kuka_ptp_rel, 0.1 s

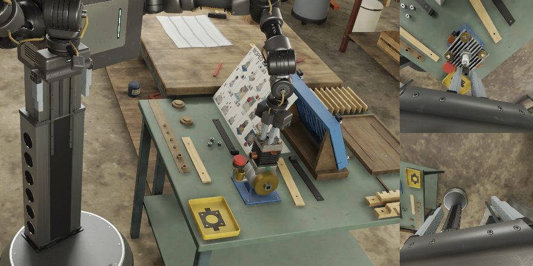R joints -29 146 45 97 -83 47 136, 477 -352 1391, 0 0 -100, 0 -100 0, 110. L joints 104 37 -127 83 -63 14 -130, 582 371 1053, 0 0 -100, 100 7 0, 20. Torso joints 888. Base. Camera 1392 -956 2086, -52 63 -57, 69 71 15

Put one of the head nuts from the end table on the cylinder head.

L: PTP_REL {A1 1.84, A2 0.44, A3 0.42, A4 0.97, A5 -1.57, A6 0.80, A7 0.58}
